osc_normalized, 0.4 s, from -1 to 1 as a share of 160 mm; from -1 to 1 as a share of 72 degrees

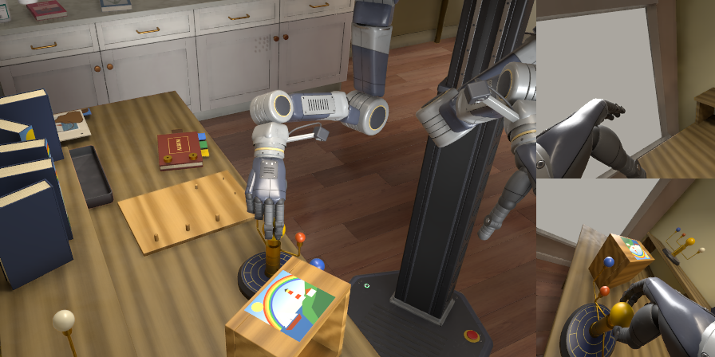R 497 -186 154, 11 6 -99, 84 53 12, 38, tips 15 18 124, 24 71 125, 6 72 125, -10 41 57, -22 42 51. L 581 243 389, 52 -5 -85, -58 -76 -31, 96, tips 15 12 123, 21 -106 124, 4 -106 125, -13 -107 122, -28 -104 102. Base. Camera 1170 270 847, -67 -47 -58, -58 82 1

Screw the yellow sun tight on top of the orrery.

[-0.001, 0.001, 0.005, 0.004, -0.007, -0.137, 0.51, 0.000, 0.000, 0.000, 0.000, 0.000, 0.000, 0.000, 0.000, 0.000, 0.002, 0.015, -0.007, 0.000, 0.000, 0.000, 0.001, 0.002, -0.001, 0.000, 0.000, 0.000, -1.00, 0.000, 0.000, 0.000, 0.000, 0.000, 0.000, 0.000, 0.000, 0.000, 0.000, 0.000, 0.000, 0.000, 0.000, 0.000, 0.000, 0.000, 0.000]
